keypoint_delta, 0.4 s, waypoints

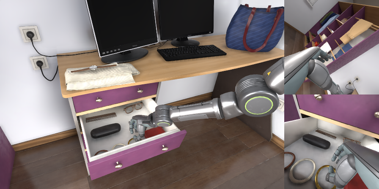R -28 668 614, -31 94 -14, -41 0 91, 9, tips 21 37 128, 21 75 130, 8 52 88, -12 48 78, -25 46 71. L -251 201 -19, -21 7 98, 98 -3 21, 114, tips 18 13 147, 25 -124 148, 5 -124 149, -15 -125 145, -33 -123 122. Camera 1169, 1 56 83, 100 -3 0

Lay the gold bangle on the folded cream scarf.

R500525500t500500500i500499500m500500500l501500500 L500500500500500500500500500
